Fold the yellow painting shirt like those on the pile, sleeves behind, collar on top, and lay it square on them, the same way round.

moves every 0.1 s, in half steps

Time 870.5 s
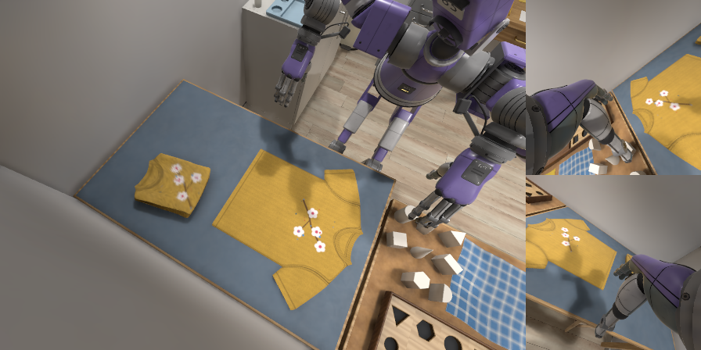C566 R524643384500600500446500416096t515488623i521606624m504606625r487607622e543590480 L590625293500600500554500584096t515512623i521394624m504394625r487393622e671609307

hold
B501498500
B503494501
B506487503
B509481504
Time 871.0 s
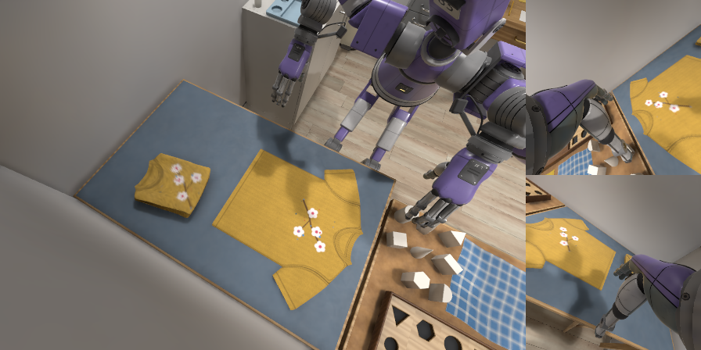C566 R520643384500600500447500415096t515488623i521606624m504606625r487607622e540590480 L587625293500600500553500585096t515512623i521394624m504394625r487393622e669609307

B512475505
B514471506
B515468507
B516466507
B516464507
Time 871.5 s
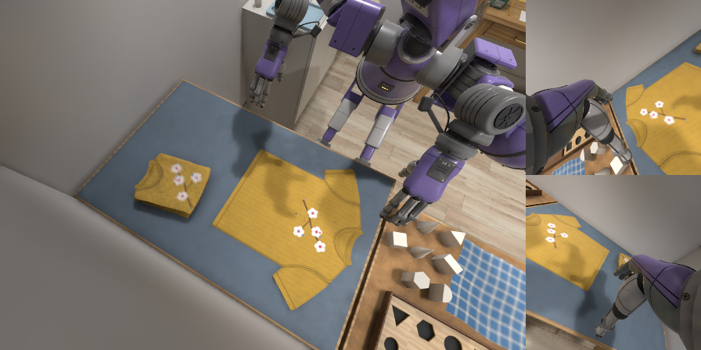C566 R503643383500600500449500414096t515488623i521606624m504606625r487607622e522590480 L572625294500600500551500586096t515512623i521394624m504394625r487393622e654609310

B516465507
B516468506
B514471506
B512474505
B510478505
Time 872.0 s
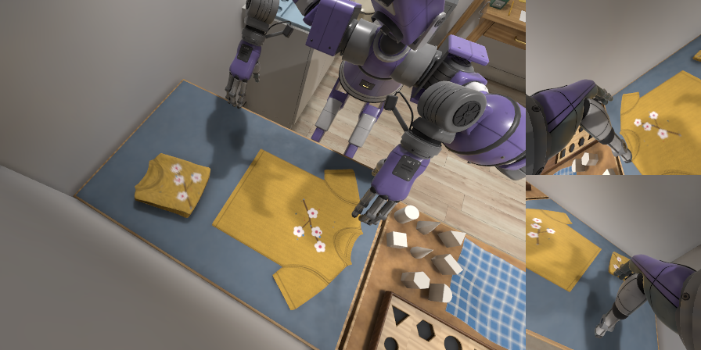C566 R486643382500600500451500413096t515488623i521606624m504606625r487607622e502590479 L557625294500600500549500587096t515512623i521394624m504394625r487393622e638609312

B507484503
B504491502
hold
hold
hold
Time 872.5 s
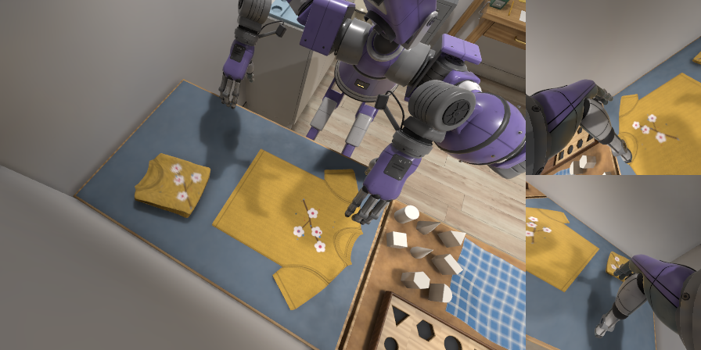C566 R483643382500600500451500413096t515488623i521606624m504606625r487607622e497590479 L554625294500600500549500587096t515512623i521394624m504394625r487393622e634609313

hold
hold
R499500493t500504501i500497501m500496500r500496500 L500502497t500497501i500503501m500504500r500504500
R497500481t500509501i500491501m500491500r500491500 L501504492t500491501i500509501m500509500r500510500
R495502464t500510501i500489501m500488500r500488500 L501508483t500488501i500511501m500512500r500512500
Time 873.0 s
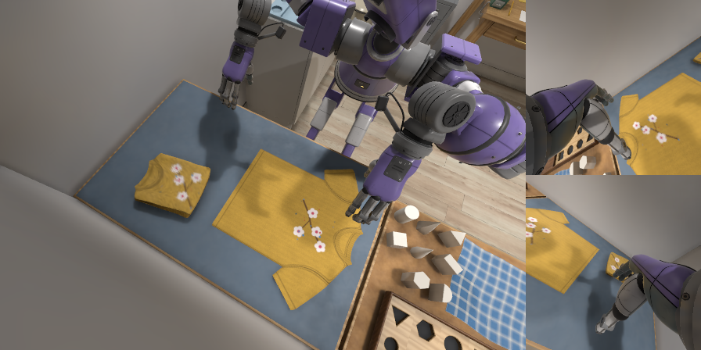C566 R483643381500600500451500413094t515492624i521601625m504602625r488602622e496589477 L554626294500600500549500587095t515508624i521399625m504398625r488398622e634609313

R494502447t500513500i500488500m500488500r500488500 L500512476t500488500i500512500m500512500r500512500
R490504434t500506500i500496500m500498500r500495500 L501516470t500494500i500504500m500502500r500505500
R489506427t500513501i500494501m500497500r500495500 L501520467t500488501i500507501m500504500r500506500
R490508424t500503500i500499500m500498500r500498500 L501524465t500497500i500502500r500502500
R490508424t500502500i500497500m500495500r500496500 L501526465t500498500i500503500m500505500r500504500
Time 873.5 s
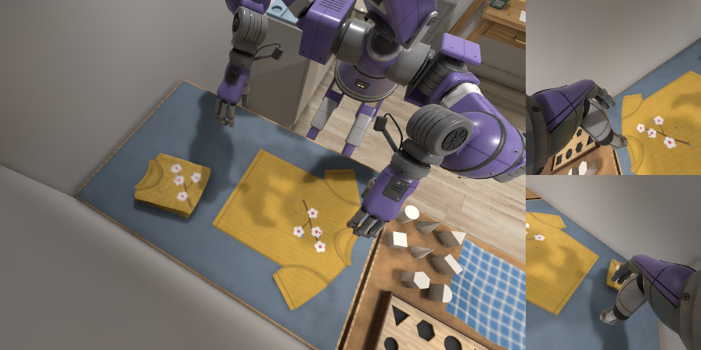C566 R480644363500600501451501413067t515508625i521589626m504592625r488590622e491582458 L554630286500600500549500587067t515492625i521412626m504409625r488411622e635613312

R490512424i500499499m500495500 L502528466i500501499m500504500
R490514424t500505500m500498500 L501532467t500486499i500506500m500504500
R489518427t501522498i500490500m500495500e490498424 L501534467t499500500i500501500m500502500
R491520426t500503500i500497500m500498500e479518428 L499538466t500503500
R491522428t500493500i500501500m500499500e473530433 L499540466t500507500
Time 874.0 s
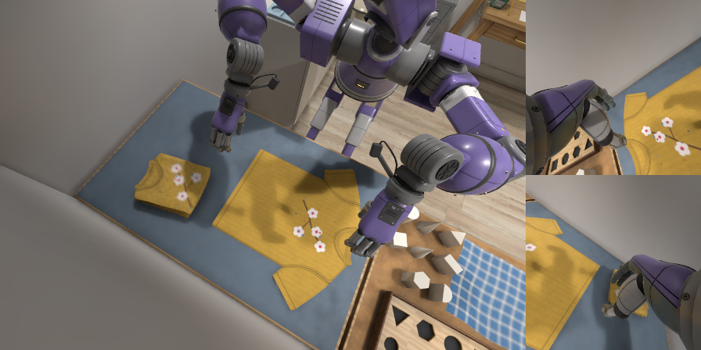C566 R478649341500600501451501413052t515517624i521583625m504585625r488588622e488580437 L554640276500600500549500587063t515492625i521414626m504413625r488413622e636618311

R489526430m500501500e475536435 L501544467
R489530430m500501500e477540435 L502548469
R490532431e482542436 L504552468
R490536431e484546437 L502556466
R490540434e486552438 L501562467
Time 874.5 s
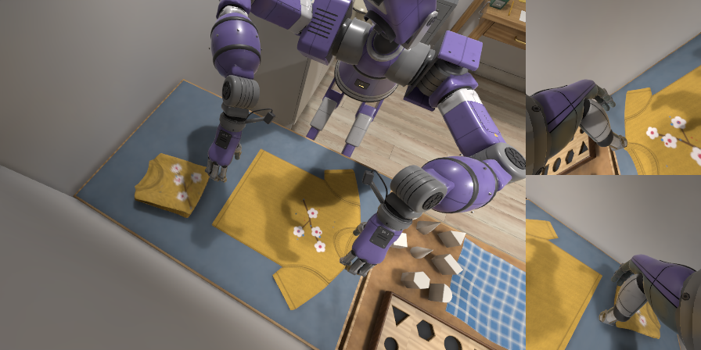C566 R475658322500600501451501413064t515507625i521587625m504586625r488588622e483591418 L555654267500600500549500587065t515493625i521413626m504413625r488413622e636624310

R491544438e488554444 L501564470
R493548443e492554446 L502566472
R492554448e493558453 L503572473
R495558454e496558456 L503574476
R495564464e500550460 L501570483
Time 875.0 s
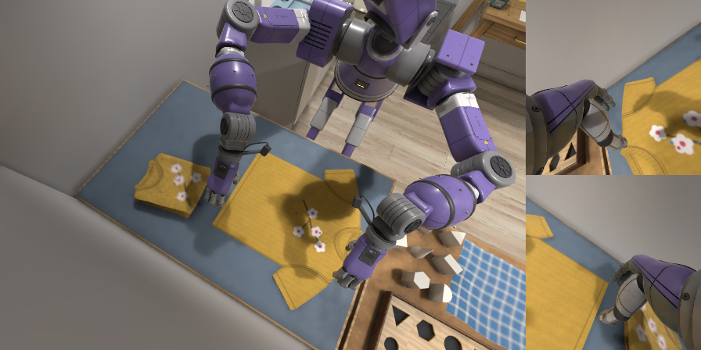C566 R474672308500600501451501413064t515507625i521587625m504586625r488588622e481606404 L555673260500600500549500587065t515493625i521413626m504413625r488413622e636633310

R498570470e499554469 L501570486
R497564479e497554476 L501562489
R497556484 L501552492
R499540490 L500538494
R500526494 L502524496
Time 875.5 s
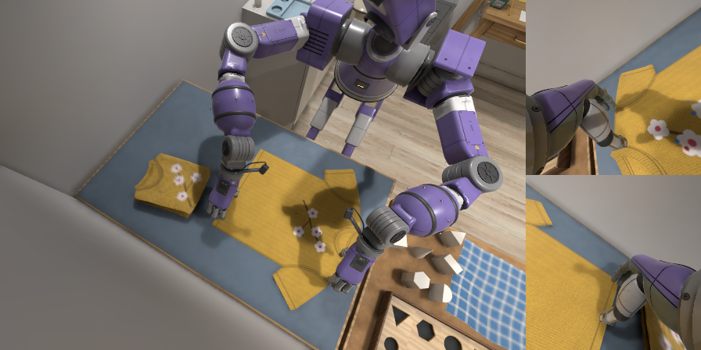C566 R473687303500600500451500413064t515507625i521587625m504586625r488588622e481617397 L555687257500600500549500587065t515493625i521413626m504413625r488413622e636640311

hold
R500504500
hold
hold
R500504500 L500504500
R500506500 L500508500
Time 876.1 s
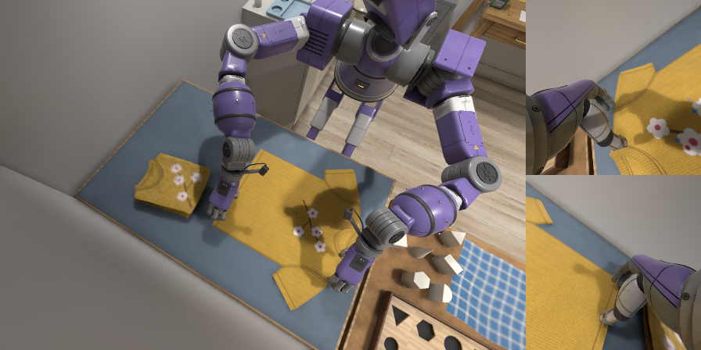C566 R473688303500600500451500413064t515507625i521587625m504586625r488588622e481618397 L556688257500600500549500587065t515493625i521413626m504413625r488413622e636641311

R500512500 L500512500
R500514500 L500514500
R500516500 L500516500e501500502
R500514500 L500516500
R500512500 L500512500
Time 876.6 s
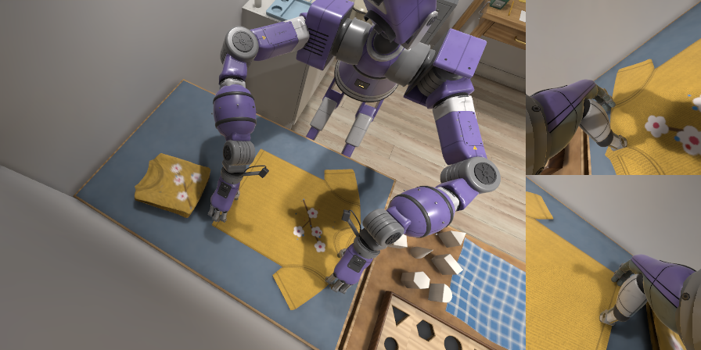C566 R473692303500600500451500413064t515507625i521587625m504586625r488588622e481619396 L556692257500600500549500587065t515493625i521413626m504413625r488413622e636641311

R500510500 L501510502
R500506500 L500504500
hold
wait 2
L500502500
R500504500 L500504500
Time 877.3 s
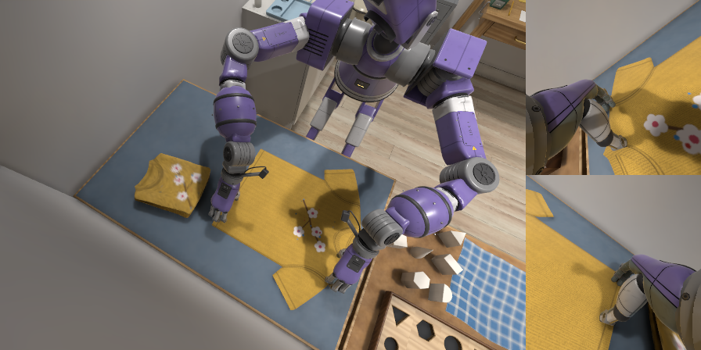C566 R473693303500600500451500413064t515507625i521587625m504586625r488588622e481620396 L556693257500600500549500587065t515493625i521413626m504413625r488413622e636642311

R500506500 L500506500
R500508500 L500508500
R500506500 L500508500
R500508500 L500508500
hold
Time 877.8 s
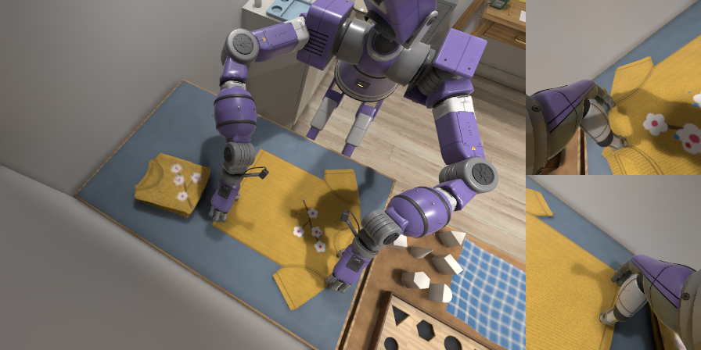C566 R473694303500600500451500413065t515507625i521587625m504587625r488588622e481621396 L556694257500600500549501587065t515493624i521413626m504413625r488413622e636643311

R500508500t500499500m500501500 L500508500
Lm500499500
R500510500 L500510500
hold
R500508500 Li500499499
hold
Rm500501501 L500508500
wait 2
Rt500504500i500495500m500495500r500495500 Lt500495500i500507501m500505500r500505500
hold
Ri500495500m500495500r500495500 Lm500505500r500505500
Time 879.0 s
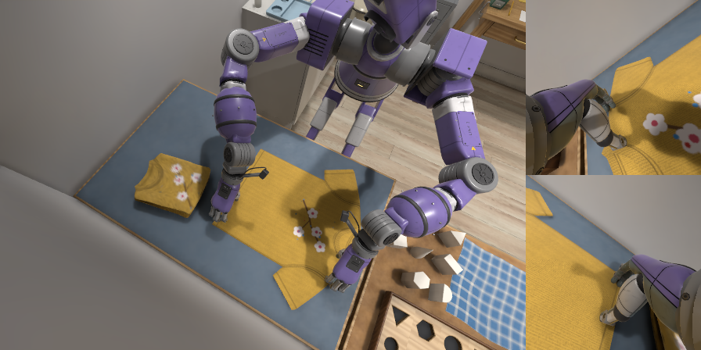C566 R473694303500600500451500413060t515507624i521583625m504583625r488583622e482621396 L556694257500600500549500587059t515491624i521417625m504417625r488417622e636643311

Rt500505500i500495500m500495500r500495500 L500510500t500495500i500505500m500505500r500505500
Ri500495500m500495500r500495500 Lt500495500i500505500m500505500r500505500
Rt500505500i500495500m500495500r500495500 Lm500505500r500505500
Rt500505500i500495500m500495500r500495500 Lt500495500i500505500m500505500r500505500
Rt500505500i500495500m500495500r500495500 Lt500495500i500505500m500505500r500505500
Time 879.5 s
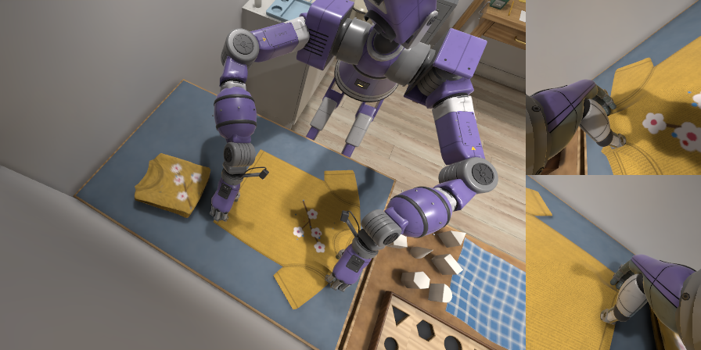C566 R474694303500600500451500413051t515510624i521577625m504576625r488576622e482621396 L556694257500600499549501587052t514489624i521420626m504424625r488425622e636643311

R500510500t500505500i500495500m500495500r500495500 Lt500495500i500505500m500505500r500505500
Rt500505500i500495500m500496500r500495500 L503508500t501495500i500505500m500505500r500505500
Rt500506500i500495500m500496500r500495500 Lt501495500i500505500m500505500r500505500
Ri500494500m500496500r500495500 L500510500t500495500i500506500m500505500r500505500
R498508501t501506500i500494500m500496500r500495500 L500510500t500495500i500506500m500505500r500505500
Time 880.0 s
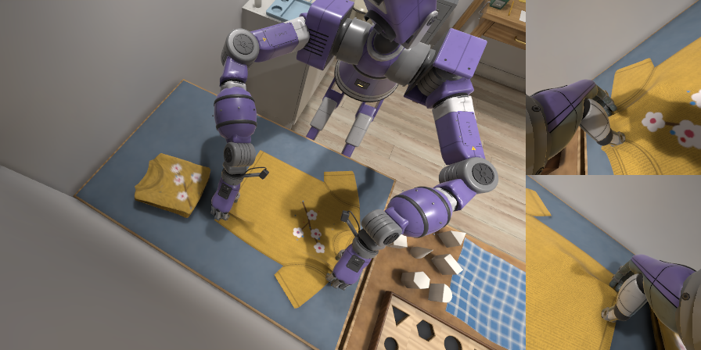C566 R474694303500600500451500413042t514514624i521571626m504570625r488568622e482621396 L556694257500600499549501587041t515485624i521425626m504431625r488433622e636643311

Rt501506500i500494500m500496500r500495500 Lt500494500i500506500m500505500r500505500
Rt500506500i500494500m500496500r500495500 Lt500494500i500506500m500505500r500505500
Rt500506500i500494500m500496501r500495500 Lt500494500i500507500m500505500r500505500
Rt500507500i500493500m500496501r500495500 Lt500494500i500507500m500505500r500505500
Rt500507500i500493500m500495500r500495500 Lt500494500i500508499m500505500r500505500
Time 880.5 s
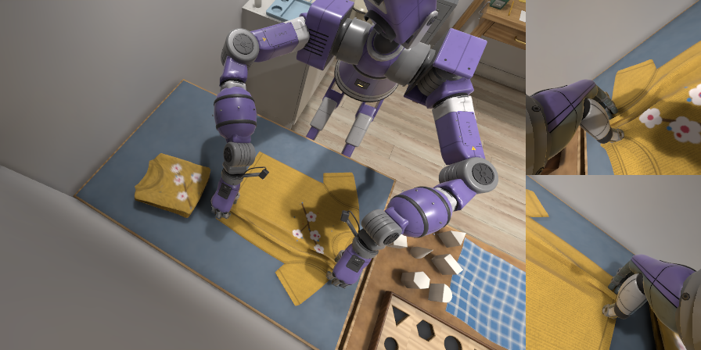C566 R474693303500600500451500413029t515520625i521564626m504564626r488560622e482621396 L556693257499600499549501587028t515479625i521432626m504439625r488440622e636643311

Rt500507499i500492499m500494499r500495500 Lt500493500i500508499m500505500r500505500
Rt500507499i500492499m500494499r500494500 L501508502t500493500i500507500m500505500r500505500
Rt500507500i500493499m500495500r500494500 L502508499t500492500i500505500m500505500r500505500
R500510500i500494499m500496500r500494500 Lt500492500i500506500m500505500r500505500
Rt500506500i500494500m500496500r500494500 Lt500492499i500507499m500506499r500505500
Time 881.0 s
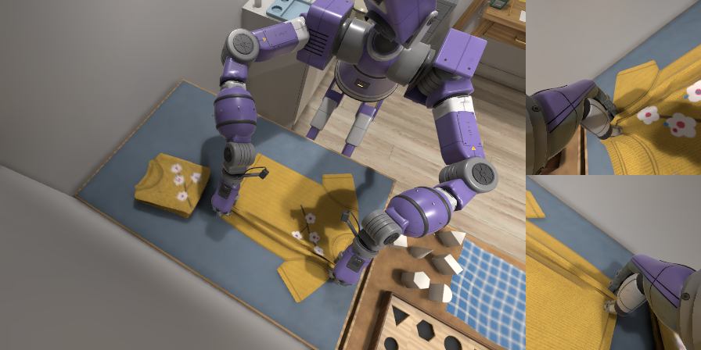C566 R474694303500600500451500413013t515527625i521554625m504555625r488551622e482621396 L556693257500600500549500587013t515472625i521441626m504446626r488448622e636643311

Rt500508500m500495500r500495500 L500510500t500491499i500507499m500506499r500506500
R498510501500500500500t500508499i500495499 Lt500491499i500506500m500505500
Rt500504499i500494498m500495500 Lt500497499i500505500m500505500
R497510500m500495500 Li500506499
Rt500505499i500497499m500497500 Lt501493499i500503499m500502499
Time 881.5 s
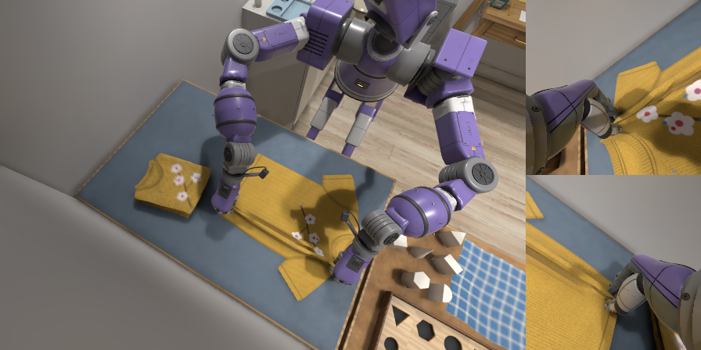C566 R474694303500600500451500413006t515528625i521549625m504549626r488547622e481621396 L556693257500600500549500587005t515470625i521449626m504452626r488453622e636643311

Rt502522494i499492497m500497498 Lt502476493i499510496m500505497
R500508500t504538484i498483491m501493494 Lt505460483i498519491m501510494
Rt506547474i497476486m501489492 Lt507452473i497525486m502514491
Ri497475486 Li497525486m501515491
R497508500t506543475
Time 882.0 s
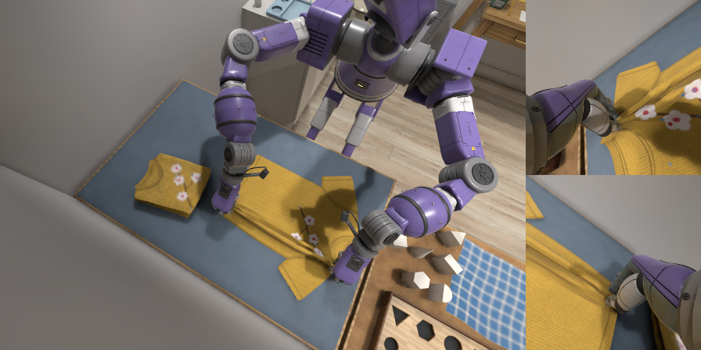C566 R474694303500600500451500413000t515535624i521549625m505548624r488547622e482621396 L556694257500600500549500587000t515466625i521450625m504451626r488453622e636643311

Rt506543476 L502508499t507454473i497526486
Rt506544476i497474486m500488494 Lt507453473m501516491
Rt506544475
Rt506544475i497473485m500487493
Rt506545475 L500510500i497526485
Rm500487493
hold
R497510500t506545474m501486493
Ri496472484m501486492
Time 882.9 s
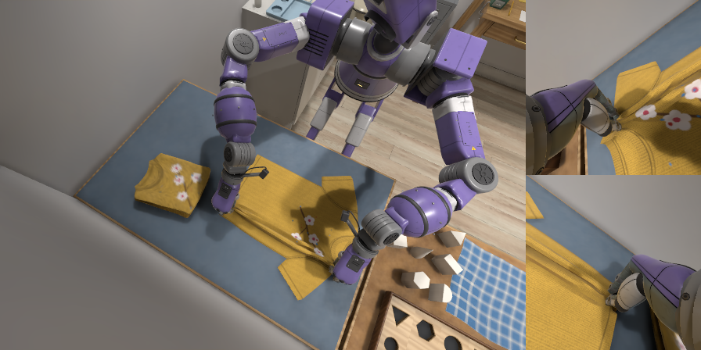C566 R474694303500600499451500413000t515535624i521549625m504547625r488547622e481621396 L556693257500600500549501587000t515465625i521450625m504451626r488453622e636643311

Rt507546473
hold
R498508501
hold
L500508500
hold
R500510500
hold
hold
L500510500
R498508501
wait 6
R499510498
hold
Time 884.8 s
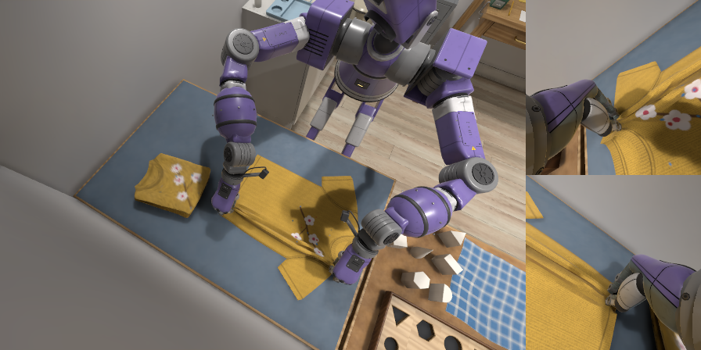C566 R474694303500600500451500413000t516535624i522549625m504547625r488547622e481621396 L556693257500600500549501587000t515465625i521450625m504451626r488453622e636643311

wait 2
R498504501 L500504500
R498498501 L502498499
R499486498 L500484497500500500500
R499472498498500501500 L500470497498500501500
R499464498m501486492 L500464500
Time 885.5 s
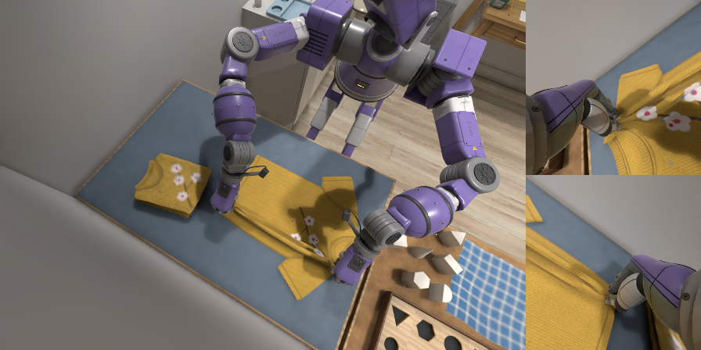C566 R473690303500600499451499413000t516535624i522549625m504547625r488547622e481619396 L556690257500600499549501587000t515465625i521450625m504451626r488453622e636642311

R498464501498500501500 L500466500498500501500
R500464500 L499464498
R499464498498500501500 L500464497
R499464498 L500464497498500501500
R500466500498500501500 L500468500
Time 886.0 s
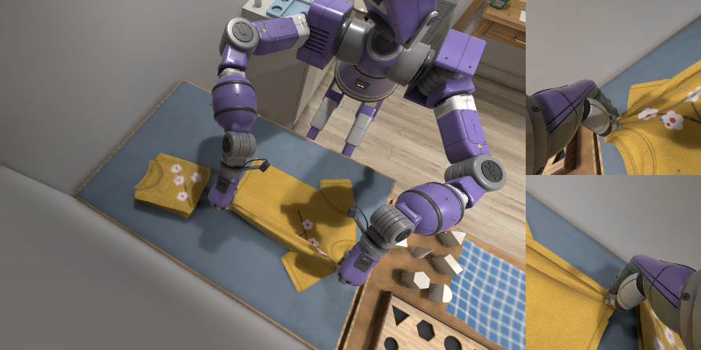C566 R473681303499600498451498413000t516535624i522549625m504547625r488547622e481614398 L556681257499600498549502587000t515465625i521450625m504451626r488453622e637638311

R499474498 L500474500
R499486498 L499484498
R500494500
hold
hold
